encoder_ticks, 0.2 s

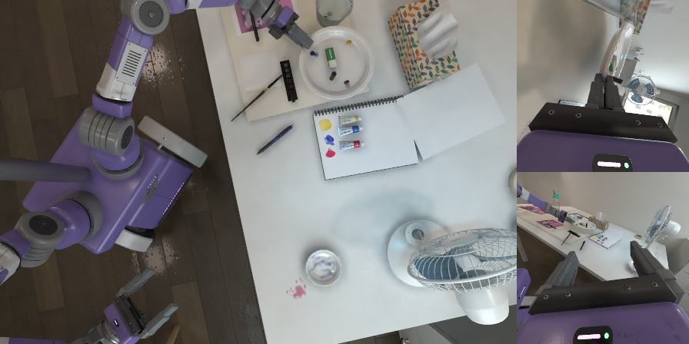R joints 8 4 -1 125 76 70 25, 395 -59 1020, 26 96 -7, 89 -21 41, 94. L joints -75 -46 -130 70 39 49 161, 345 710 813, 93 -1 -36, 36 0 93, 7. Torso joints 27. Camera 463 262 1825, -3 4 -100, 84 54 0
2140,2093,2035,3475,2909,2845,2330,94,1189,1521,567,2846,2493,2601,3878,7,27

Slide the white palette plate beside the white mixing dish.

2117,2109,2053,3471,2914,2796,2346,54,1192,1534,570,2877,2499,2606,3861,0,26
